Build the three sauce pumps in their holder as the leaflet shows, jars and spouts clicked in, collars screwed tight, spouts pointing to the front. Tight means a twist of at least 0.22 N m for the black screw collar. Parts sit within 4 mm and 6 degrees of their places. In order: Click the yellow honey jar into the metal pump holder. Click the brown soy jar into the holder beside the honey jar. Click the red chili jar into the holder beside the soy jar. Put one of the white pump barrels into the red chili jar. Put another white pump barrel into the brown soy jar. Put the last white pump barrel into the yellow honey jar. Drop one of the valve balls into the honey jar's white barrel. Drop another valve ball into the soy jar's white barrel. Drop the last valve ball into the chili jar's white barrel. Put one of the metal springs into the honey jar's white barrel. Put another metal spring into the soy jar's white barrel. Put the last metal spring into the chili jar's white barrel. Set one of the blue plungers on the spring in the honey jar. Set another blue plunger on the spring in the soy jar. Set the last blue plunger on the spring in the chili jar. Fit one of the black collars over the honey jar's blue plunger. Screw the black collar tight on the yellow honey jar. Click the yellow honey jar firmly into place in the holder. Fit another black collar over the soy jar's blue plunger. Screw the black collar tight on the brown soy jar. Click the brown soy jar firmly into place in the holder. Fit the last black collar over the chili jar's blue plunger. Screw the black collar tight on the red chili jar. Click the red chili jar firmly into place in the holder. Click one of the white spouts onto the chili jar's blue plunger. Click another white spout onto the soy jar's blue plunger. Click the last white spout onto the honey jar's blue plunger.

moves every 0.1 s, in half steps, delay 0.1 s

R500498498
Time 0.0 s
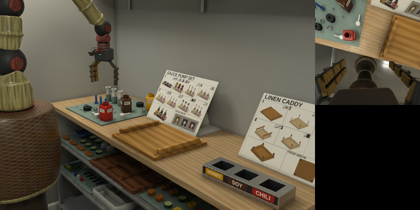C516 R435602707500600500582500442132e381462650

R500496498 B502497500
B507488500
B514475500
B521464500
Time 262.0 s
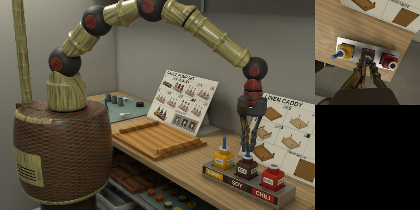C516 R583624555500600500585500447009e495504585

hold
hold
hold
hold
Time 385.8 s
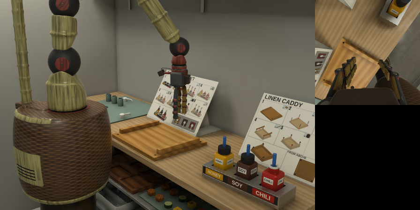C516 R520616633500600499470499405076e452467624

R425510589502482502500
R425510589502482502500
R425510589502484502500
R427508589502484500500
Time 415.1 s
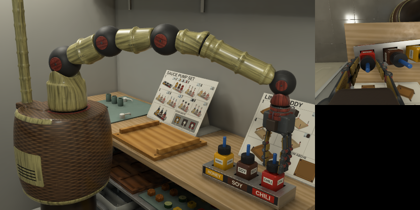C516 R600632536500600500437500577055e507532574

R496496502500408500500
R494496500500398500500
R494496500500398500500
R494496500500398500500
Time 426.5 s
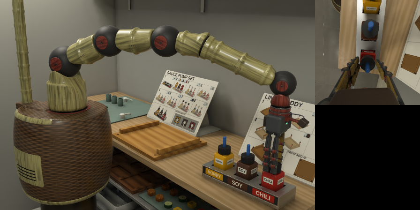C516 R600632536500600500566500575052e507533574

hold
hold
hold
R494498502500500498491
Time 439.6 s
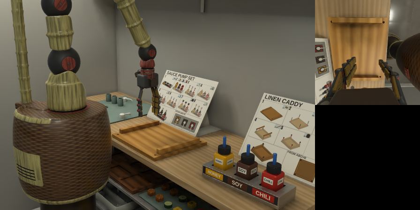C516 R487626669501600499423500437077e440468640

R428508585
R426508585
R426508585502502502500
R426508587
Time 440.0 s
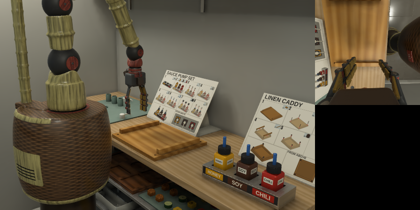C516 R471628687501600499422500437077e435469649

R428508587
R428508587504502502500
R428508585
R428508585
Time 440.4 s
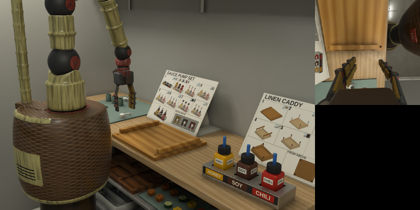C516 R455631706501600499421500438077e429472660

R430508587502502502500
R430508587
R428508587
R428508585504502502500
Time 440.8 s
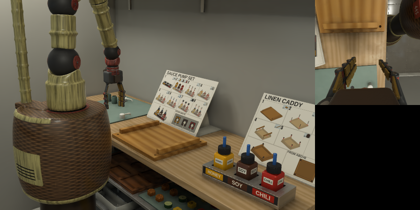C516 R440633724501600499421500439077e422477671

R428508587
R428508587
R428508585502502502500
R432516581
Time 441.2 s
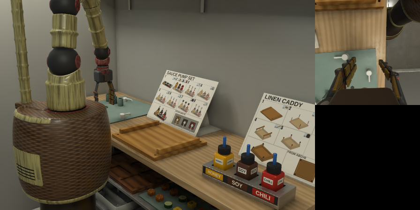C516 R424636742501600499420500440077e415483682

R441526574
R461538547
R485544519
R500532500
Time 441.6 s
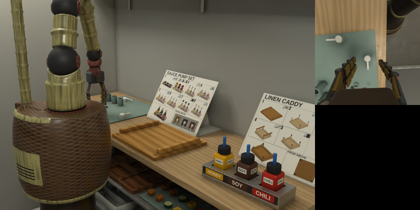C516 R413643755500600499420500440077e411491691

hold
hold
hold
hold
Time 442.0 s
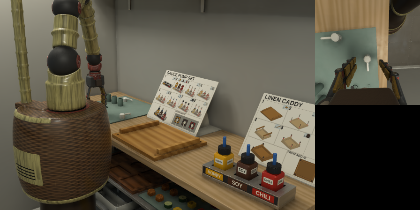C516 R414646755500600500420500441077e411492692

R500498500
hold
R506498498
hold
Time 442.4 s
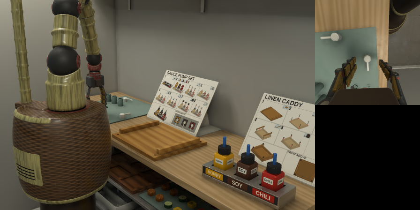C516 R414646755500600500420500440077e411492692

hold
hold
R500512496500500498469
R502530494500498498500
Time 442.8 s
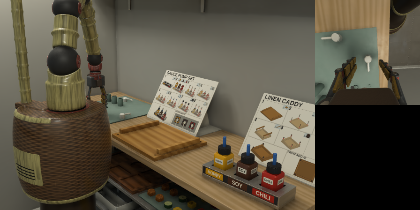C516 R414646755500600500420500441077e411493693

R502542494500498500500
R502538498
R500530498
R500518496
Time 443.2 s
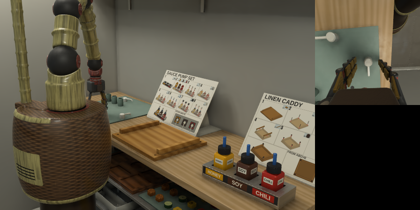C516 R415655755500600499420500440067e412499697

R500506496
hold
hold
hold
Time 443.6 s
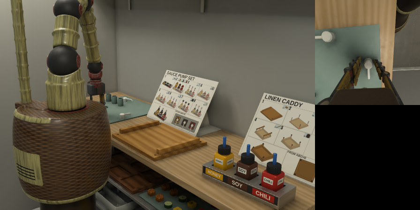C516 R415657755500600500420500440046e412499697

R500498498
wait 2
R500496496
hold
R500496496
hold
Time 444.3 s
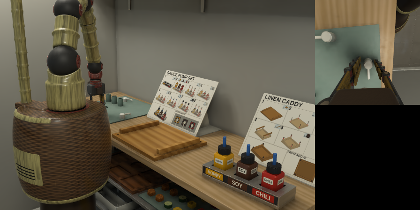C516 R415657754500600500420500440046e412500697

hold
R498496496
R496496496
hold
R498496498
hold
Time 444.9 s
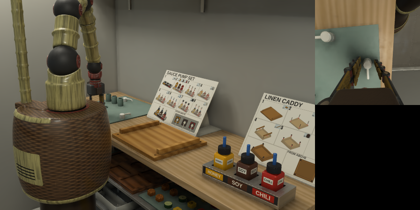C516 R414657754500600500420500440046e411499697

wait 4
R502494496
hold
hold
hold
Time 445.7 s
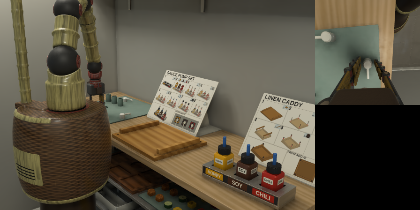C516 R414657754500600500420500440046e411499697

R500498498500500500475
hold
hold
hold
hold
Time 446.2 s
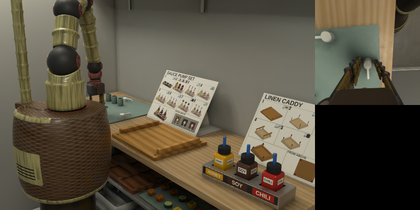C516 R414657754500600500420500440043e411499697

hold
hold
hold
hold
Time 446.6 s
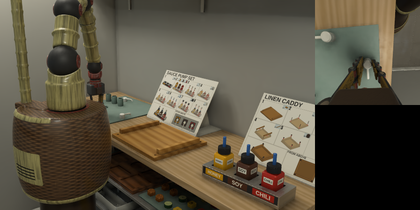C516 R414657754500600500420500440029e411499697

hold
hold
R500496498502500500490
R503482492
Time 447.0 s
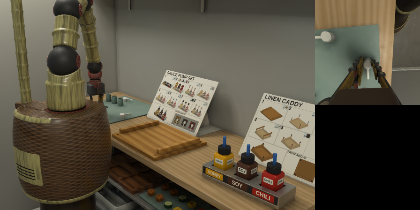C516 R414657754500600500420500440028e411499697

R509460485500498500500
R529450466500492500500
R551460437500486500500
R568472417498484500500
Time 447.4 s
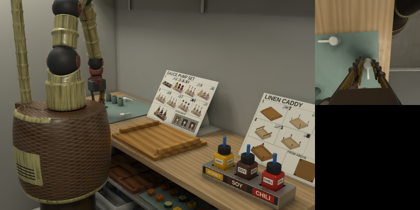C516 R420649747500600501424501435028e415492690

R572476413498482500500
R572478415498482500500
R570480415498482500500
R570478413498482498500
